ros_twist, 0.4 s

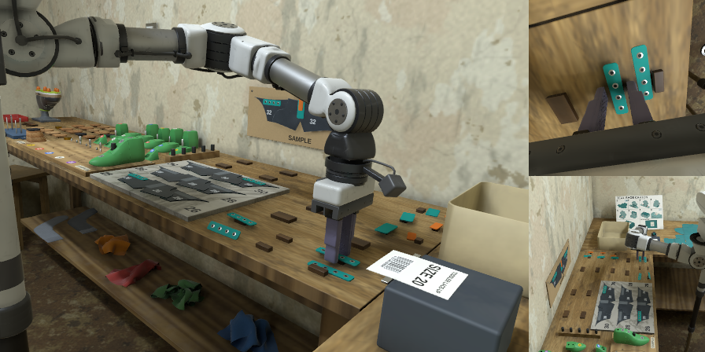R 461 -493 19, 1 0 -100, -99 15 -1, 28. Base. Camera -92 -689 280, 82 51 -24, 54 -84 6

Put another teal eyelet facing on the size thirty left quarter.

twist: {linear: {x: 0.000, y: 0.000, z: 0.000}, angular: {x: 0.00, y: 0.02, z: 0.00}}
gripper: {position: 0.009}
cmd_vel: {linear: {x: 0.000, y: 0.000}, angular: {z: 0.000}}
